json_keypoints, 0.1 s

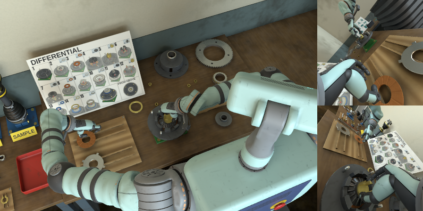R 400 57 100, 7 -4 -100, 71 71 2, 20, tips 14 16 104, 13 60 105, 6 38 53. L 475 365 40, 0 -9 -100, 0 100 -9, 18, tips 14 -18 91, 14 -61 92, 5 -36 62. Base. Camera -156 301 1180, 49 -18 -85, -37 -93 -1
{"right": {"points": [391.4, 62.6, 220.0, 386.3, 43.2, 100.0, 414.5, 71.5, 100.9], "thumb": [14.0, 16.4, 104.1], "index": [13.0, 60.4, 105.1], "middle": [5.6, 37.6, 52.8]}, "left": {"points": [475.5, 376.2, 159.4, 475.0, 384.4, 38.2, 475.0, 346.6, 41.6], "thumb": [13.6, -17.8, 90.8], "index": [13.9, -60.5, 91.7], "middle": [5.5, -36.2, 61.9]}, "base": [0.0, 0.0, 0.000]}

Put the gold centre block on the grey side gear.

{"right": {"points": [391.9, 62.5, 214.1, 392.0, 48.3, 94.3, 409.8, 66.2, 94.8], "thumb": [14.9, 29.2, 101.2], "index": [14.5, 48.0, 102.5], "middle": [5.6, 37.1, 53.5]}, "left": {"points": [475.6, 376.2, 159.4, 475.1, 384.6, 38.2, 475.0, 346.3, 41.6], "thumb": [13.5, -17.5, 90.8], "index": [13.8, -60.6, 91.7], "middle": [5.5, -36.2, 61.5]}, "base": [0.0, 0.1, 0.000]}
